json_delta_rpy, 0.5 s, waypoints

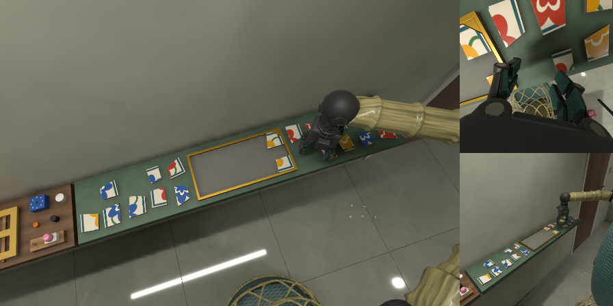R 563 -327 63, 0 1 -100, -67 -74 0, 65. Base. Camera 320 42 856, 39 -13 -91, -39 -92 -4

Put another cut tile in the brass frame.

{"arm": {"position": {"x": -9.7, "y": -119.2, "z": -6.4}, "rotation": {"roll": -0.5, "pitch": 0.0, "yaw": -35.7}}}
